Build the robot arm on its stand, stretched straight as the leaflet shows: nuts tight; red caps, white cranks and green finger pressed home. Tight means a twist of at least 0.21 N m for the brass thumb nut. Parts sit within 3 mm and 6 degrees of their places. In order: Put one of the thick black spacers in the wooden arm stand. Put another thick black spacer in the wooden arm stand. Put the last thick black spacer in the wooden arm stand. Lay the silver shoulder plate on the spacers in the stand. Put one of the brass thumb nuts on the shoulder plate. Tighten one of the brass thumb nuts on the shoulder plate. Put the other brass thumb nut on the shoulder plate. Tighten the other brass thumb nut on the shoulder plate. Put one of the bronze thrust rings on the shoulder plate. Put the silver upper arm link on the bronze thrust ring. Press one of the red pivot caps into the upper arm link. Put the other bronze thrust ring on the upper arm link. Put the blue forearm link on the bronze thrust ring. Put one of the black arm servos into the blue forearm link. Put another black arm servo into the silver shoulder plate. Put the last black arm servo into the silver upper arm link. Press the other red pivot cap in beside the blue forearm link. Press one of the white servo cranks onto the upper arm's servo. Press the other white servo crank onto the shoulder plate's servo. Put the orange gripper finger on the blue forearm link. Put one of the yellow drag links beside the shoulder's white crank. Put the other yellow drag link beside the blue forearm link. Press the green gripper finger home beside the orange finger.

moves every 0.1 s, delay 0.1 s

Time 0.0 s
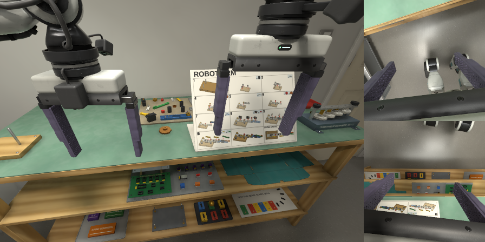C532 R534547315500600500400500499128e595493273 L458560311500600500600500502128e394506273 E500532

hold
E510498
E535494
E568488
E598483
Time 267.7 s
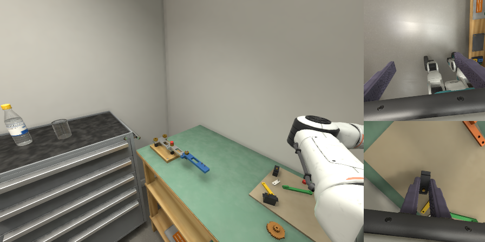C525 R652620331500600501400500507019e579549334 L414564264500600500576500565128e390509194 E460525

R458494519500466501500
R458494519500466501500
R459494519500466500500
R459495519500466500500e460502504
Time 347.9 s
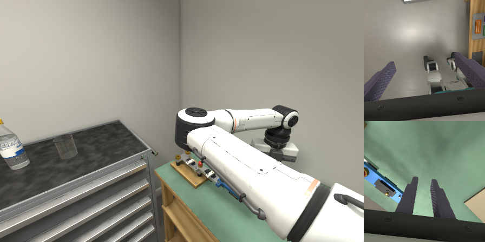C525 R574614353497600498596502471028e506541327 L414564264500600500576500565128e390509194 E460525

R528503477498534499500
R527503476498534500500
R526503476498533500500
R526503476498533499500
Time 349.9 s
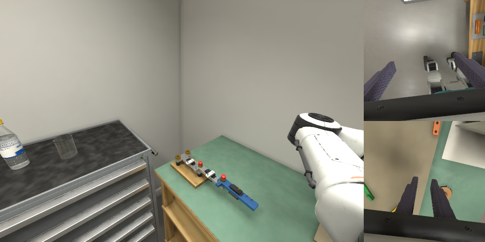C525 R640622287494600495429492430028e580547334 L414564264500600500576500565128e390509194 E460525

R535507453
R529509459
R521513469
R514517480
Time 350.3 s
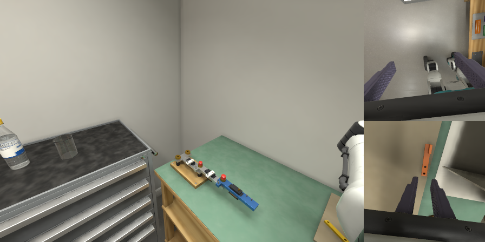C525 R655625267494600495429492430028e601546320 L414564265500600500576500565128e390509194 E460525

R507516491
R503511498
R500506501
R500502501500500500500
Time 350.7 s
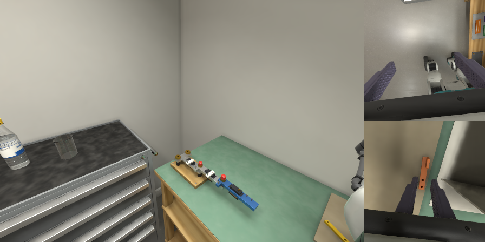C525 R658631264494600495430493429028e606546315 L414564264500600500576500565128e390509194 E460525

R500500500
hold
R500500500500500500494
R500504501
R500509501
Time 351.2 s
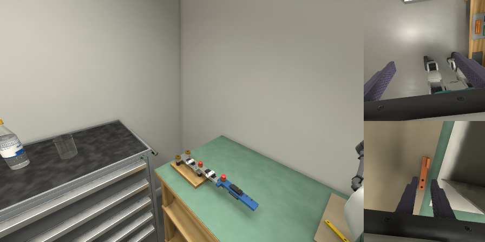C525 R658631264494600495430493429028e606546315 L414564264500600500576500565128e390509194 E460525

R501512500500499500500
R501512500
R500509500
R500506501
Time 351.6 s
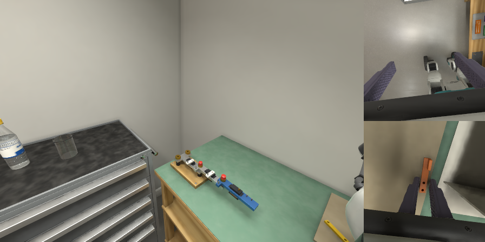C525 R658636264494600495430493429022e607546314 L414564264500600500576500565128e390509194 E460525

hold
R500501500
R500500500500500500478
hold
hold
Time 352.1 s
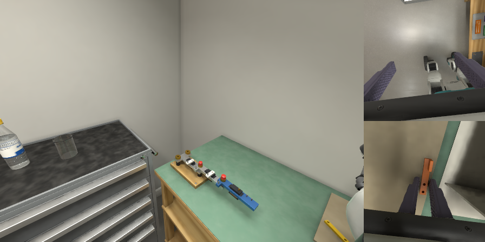C525 R658638264494600495430493429022e608546313 L414564264500600500576500565128e390509194 E460525

hold
hold
hold
R500499500
R500492500
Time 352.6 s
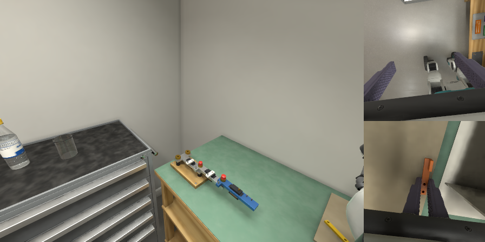C525 R658638264494600495430493429013e608546313 L414564264500600500576500565128e390509194 E460525

R500485500
R500483500
R499485499
R500491499
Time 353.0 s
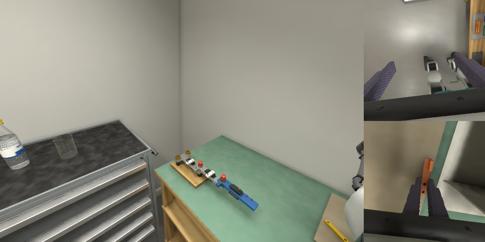C525 R658632264494600495430493429013e606546315 L414564264500600500576500565128e390509194 E460525

R500497500
hold
hold
R499493502
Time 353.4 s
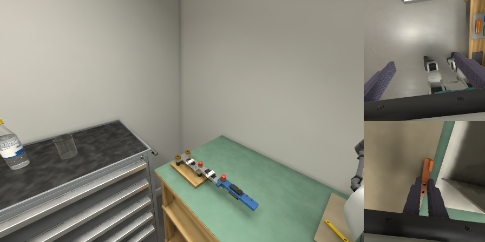C525 R658630264494600495430493429013e606546315 L414564264500600500576500565128e390509194 E460525

R497486507
R490482522500501500500
R481482538
R472486549501501501500
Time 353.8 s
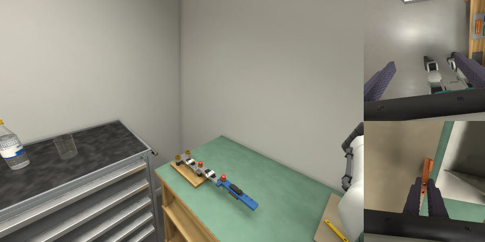C525 R654624271495600496429493429013e602546319 L414564265500600500576500565128e389509195 E460525

R466489552e453505532
R461491552501501501500
R457492550501502501500
R454491547
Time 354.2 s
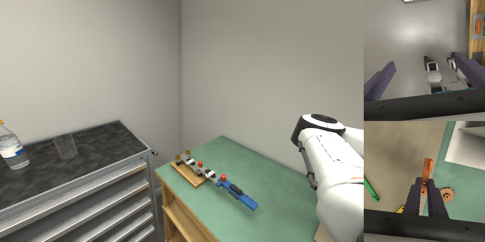C525 R639619293494600496429494430013e581547333 L414564264500600500576500565128e390509194 E460525

R452491544501501502500
R450491541501501502500e441498510
R448491538501501502500e439498505
R446491536501501501500e437496499
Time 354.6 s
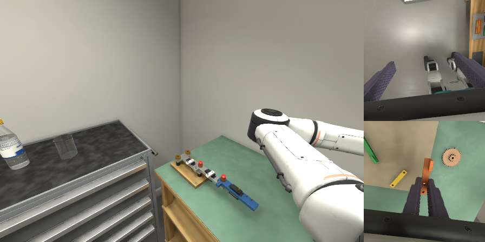C525 R617615312494600498427494432013e555546340 L414564264500600500576500565128e390509194 E460525

R444491534501502501500e436495493
R443491532501502502500
R442491531501501502500
R443491530501501501500
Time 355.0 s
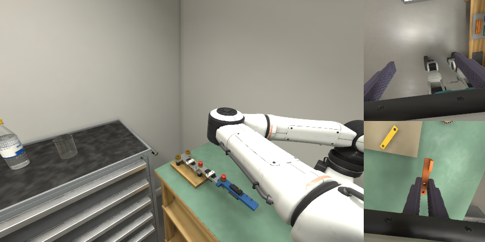C525 R592611326493600499426494433013e526545337 L414564264500600500576500565128e390509194 E460525

R443492528501501501500
R447495525501501502500
R454500522
R466508517
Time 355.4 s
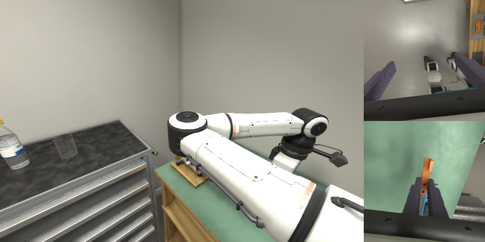C525 R568608337492600501425494434013e502543324 L414564265500600500576500565128e390509195 E460525

R477514511
R489514505501501501500
R497511501
R501506500
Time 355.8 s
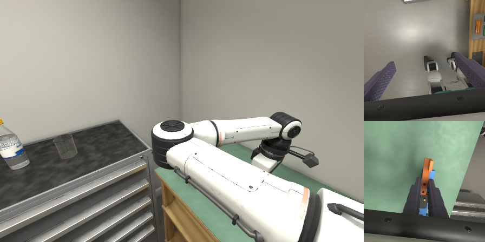C525 R559613341491600501424494435013e494545317 L414564264500600500576500565128e390509194 E460525

hold
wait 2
R500501500
R499503500
R499505500
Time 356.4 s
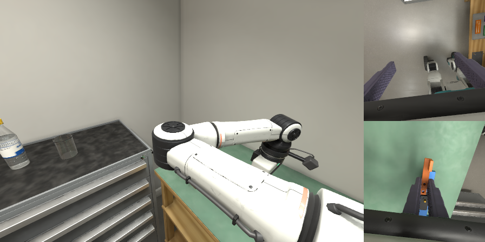C525 R559615341491600501424494435013e494546317 L414564264500600500576500565128e390509194 E460525

R500506500
R500507500
R500506500
R500503500
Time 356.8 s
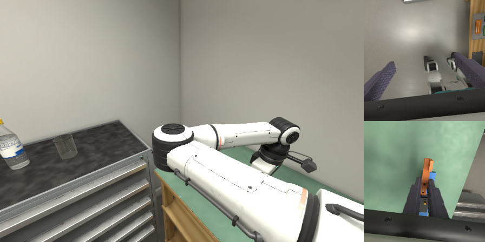C525 R559617341491600501424494435013e494547317 L414564264500600500576500565128e390509194 E460525

hold
hold
R501501500
R501501501500500500510
R501501501500500500509
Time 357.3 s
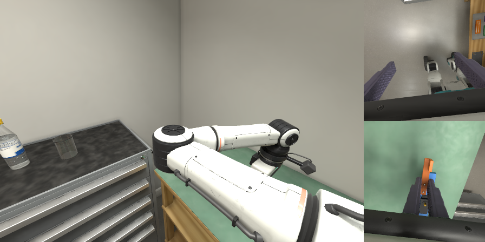C525 R559618341491600502424494435013e494548317 L414564264500600500576500565128e390509194 E460525

hold
hold
R500498500
R500493500
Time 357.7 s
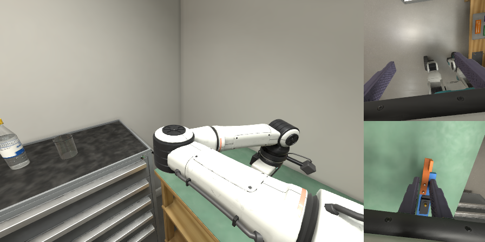C525 R560618342491600501424494435022e494548318 L414564264500600500576500565128e390509194 E460525

R501486499
R510478498499502499500
R522474495499505499500
R539483492499509499500
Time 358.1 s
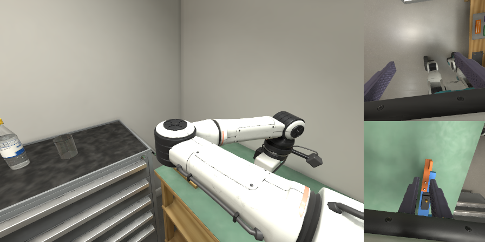C525 R563611341492600501423494437022e495545319 L414564265500600500576500565128e390509195 E460525

R553496488499513499500
R558508487499514498500
R558516487498514497507
R558519487498514497500
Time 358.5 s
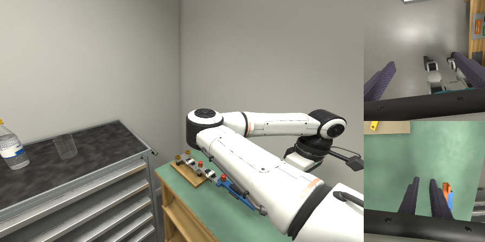C525 R585610336494600501412495452022e512543331 L414564264500600500576500565128e389509194 E460525

R558519487499514497500
R556519487500514497500
R554519488500513497500
R549519490500511497500
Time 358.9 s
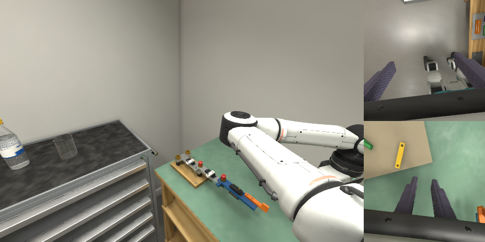C525 R610619331497600500404497472029e535548339 L414564264500600500576500565128e390509194 E460525

R540520492500510498500
R527521494500507498500
R517521497500504498500e513511498
R508516499
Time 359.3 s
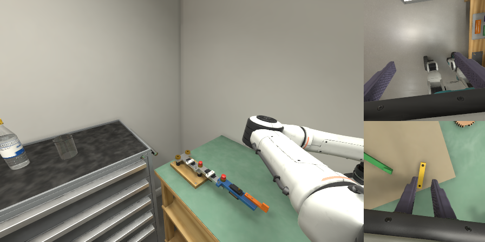C525 R626628328499600500401499485029e552551340 L414564265500600500576500565128e389509194 E460525

R502510500
R499505501
hold
R500500500
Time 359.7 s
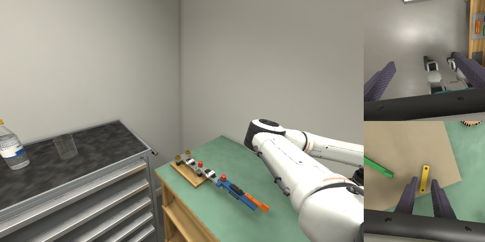C525 R627632328500600500401500485029e554554339 L414564264500600500576500565128e390509194 E460525

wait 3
R500504500
R500509500
R500512500
R500513499
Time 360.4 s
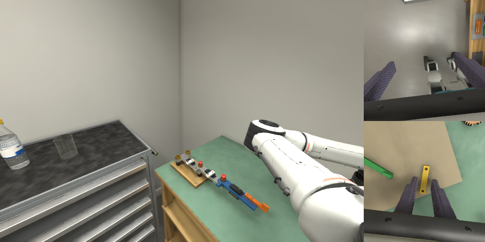C525 R627633328500600500401500485029e554554339 L414564264500600500576500565128e390509194 E460525

R500510499
R500506500
hold
hold
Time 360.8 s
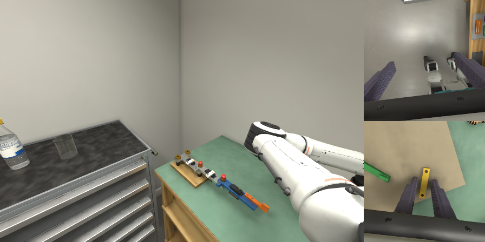C525 R627638327500600500401500485029e554556339 L414564265500600500576500565128e390509194 E460525

R500500500500500500471
hold
hold
hold
hold
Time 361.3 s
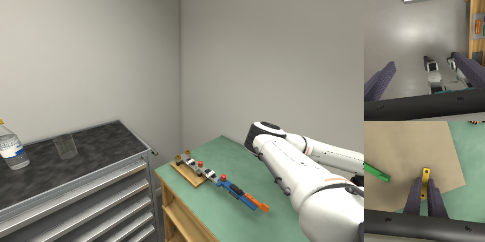C525 R627638327500600500401500485012e554556339 L414564264500600500576500565128e390509194 E460525

hold
R500498500
R500492500
R500486500
R500483500
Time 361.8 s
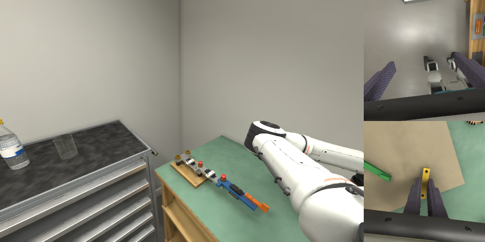C525 R627636327500600500401500485012e554555339 L414564264500600500576500565128e390509194 E460525

R500485500
R500491500
hold
hold
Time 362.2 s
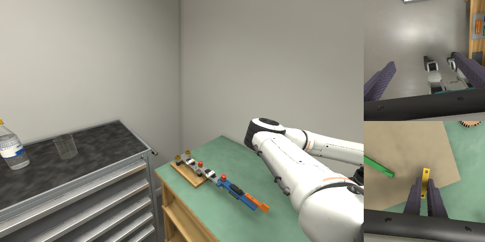C525 R627630327500600500401500485012e554553340 L414564264500600500576500565128e390509194 E460525

hold
R499493501
R495486503
R482481511500498500500
R468480520500495500500e465495500
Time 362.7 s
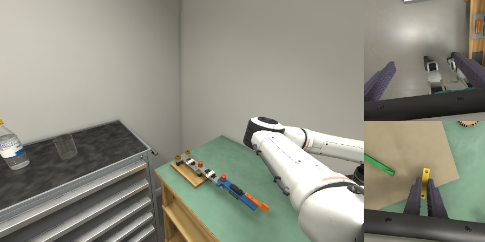C525 R626627328500600500401500485012e552552340 L414564264500600500576500565128e390509194 E460525

R457481526500494500500e454495498
R450484530500493501500e449494494
R447486531499492501500
R447487530499492501500
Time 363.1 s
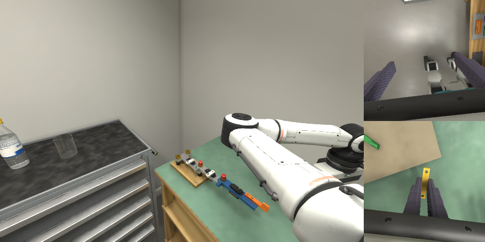C525 R608619339500600500403500477012e533549338 L414563264500600500576500565128e390509194 E460525

R447487530500493501500
R446487530500493501500
R446487530500492500500
R446487530500492500500
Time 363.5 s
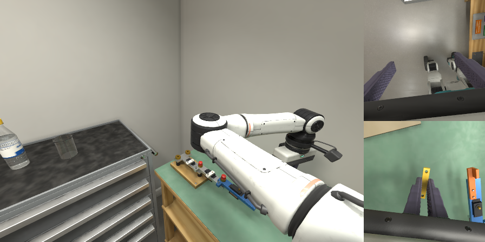C525 R585613352500600500406500466012e512546331 L414564264500600500576500565128e390509195 E460525

R446487529501493501500
R446487528500493501500
R445489528500492501500
R445492528500492501500
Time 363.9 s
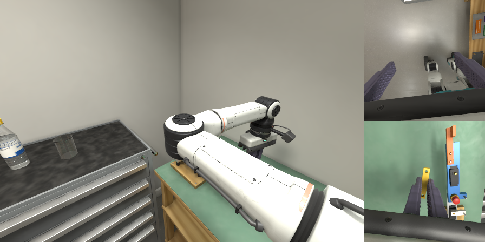C525 R561607364500600499411500455012e498543322 L414564264500600500576500565128e390509195 E460525

R444497528501492501500
R444501528501492501500
R444505526500492501500
R446508525500493501500
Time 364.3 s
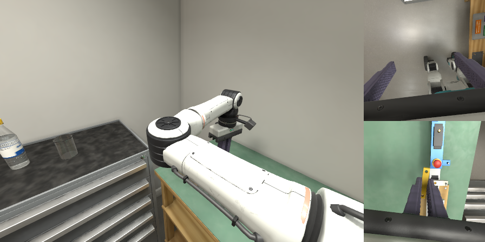C525 R536606376500600500417500445012e492542315 L414564265500600500576500565128e390509195 E460525

R451511523501494501500
R458513519501494500500
R471517513501496500500
R482519509501498501500
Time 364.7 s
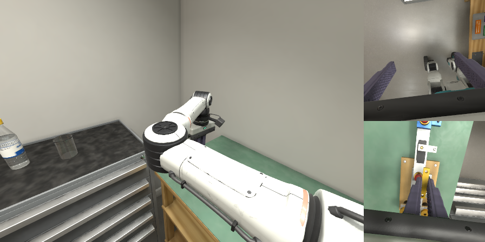C525 R514610385501600499423500437012e491544314 L414564264500600500576500565128e390509194 E460525

R492516505
R499511501
R501506500
hold
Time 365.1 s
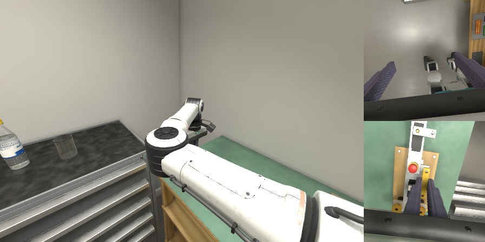C525 R509617387500600500424500435012e491548314 L414564264500600500576500565128e390509194 E460525

hold
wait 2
R500501500
R499502500
R499504500
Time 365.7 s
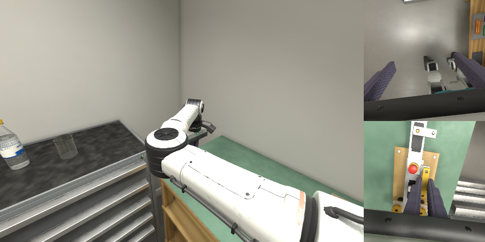C525 R509617387500600500424500435012e491548314 L414564264500600500576500565128e390509194 E460525

R500505500
R500505500
R500504500
R500504500
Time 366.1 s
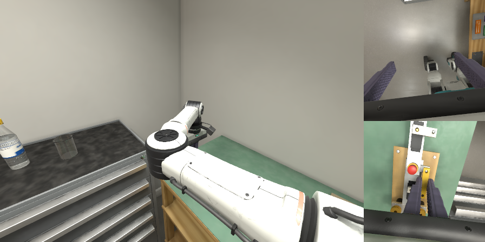C525 R509619387500600500424500435012e491549314 L414564264500600500576500565128e390509194 E460525

R500504499
R500503499
hold
hold
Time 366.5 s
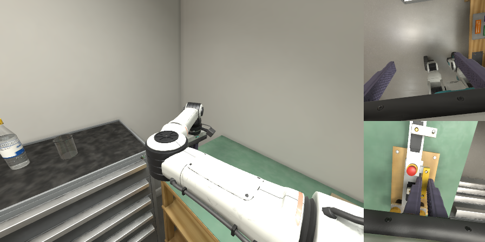C525 R509621387500600500424500435012e491550314 L414564264500600500576500565128e390509194 E460525

R500501501
R500502501500500500510
R500502500500500500507
hold
R500500500
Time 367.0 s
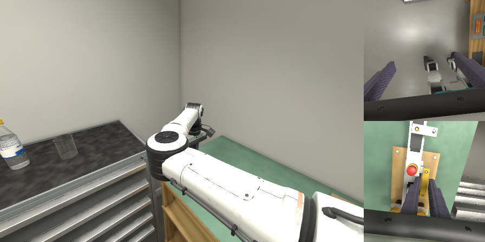C525 R509621387500600500424500435022e491550315 L414564265500600500576500565128e390509194 E460525

R500498500
R500492500
R503484500
R515476496500503500500
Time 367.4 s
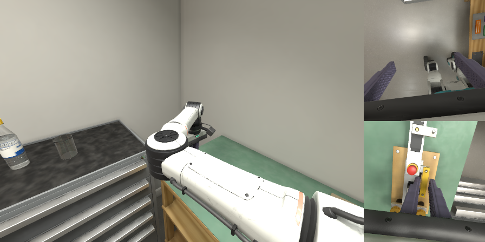C525 R509619387500600500424500435019e491549314 L414564264500600500576500565128e390509194 E460525

R529473492500507500500
R545481487500511500500
R559493484499514500500
R564502483499516500500
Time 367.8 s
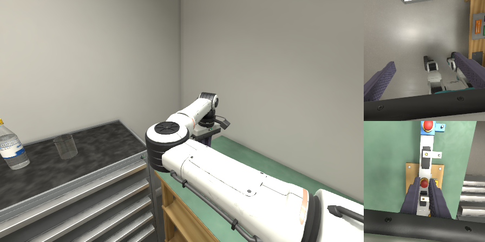C525 R525610383500600500416500445019e492545315 L414564265500600500576500565128e390509195 E460525

R564506483500516500510
R564508482500516499500
R564507482499516499500
R564507482499515499500
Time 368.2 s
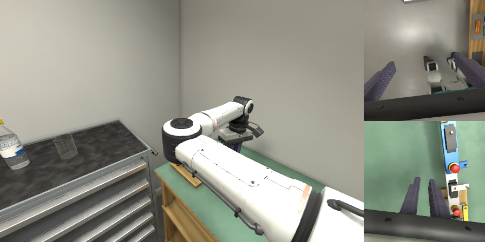C525 R553612376499600500405500467019e499546322 L414564265500600500576500565128e390509195 E460525

R564507483500515500500
R563507483500516500500
R563507482500516499500
R564507482500515499500
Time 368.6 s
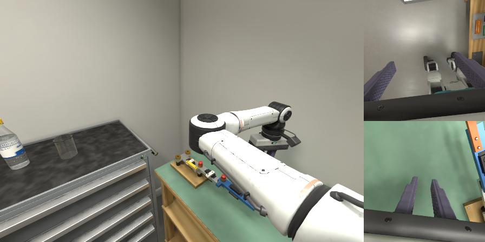C525 R581615369499600500400499491029e514547332 L414564264500600500576500565128e390509194 E460525

R564507483500515499500
R564507483500516499500
R563507483500516499500
R563507482500515500500
